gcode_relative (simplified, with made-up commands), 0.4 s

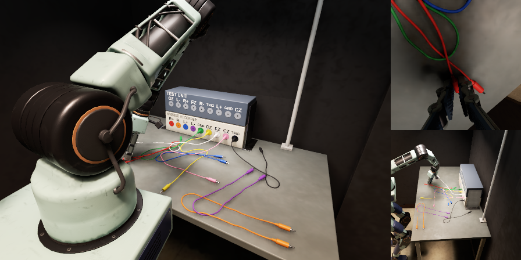R 441 250 23, -20 27 -94, -81 -58 0, 10. Base. Camera -157 -224 444, 88 28 -39, 31 -95 3

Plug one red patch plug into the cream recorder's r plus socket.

G91 G1 X20.0 Y-1.9 Z59.1 A0.0 B-0.1 C-3.1 S0.0
